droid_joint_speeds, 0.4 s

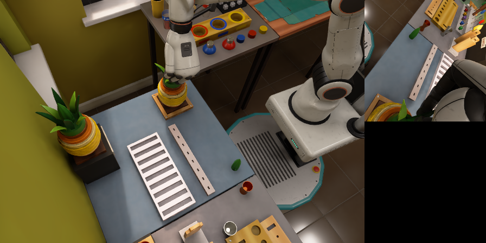R joints 30 15 89 -7 94 -154, 550 -224 235, 15 -31 -94, 6 95 -31, 0, tips 22 52 177, 24 72 178, 9 64 89, -15 61 79, -31 60 72. Torso joints 461. Base. Camera 793 313 982, -22 -43 -88, -92 39 4

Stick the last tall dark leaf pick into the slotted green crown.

[0.01, 0.01, -0.03, -0.01, 0.02, -0.01, 1.00, 0.000, 0.000, 0.000, 0.000, 0.000, 0.000, 0.000, 0.000, 0.000, 0.000, 0.000, 0.000, 0.000, 0.000, 0.000, 0.000, 0.000, 0.000, 0.000]
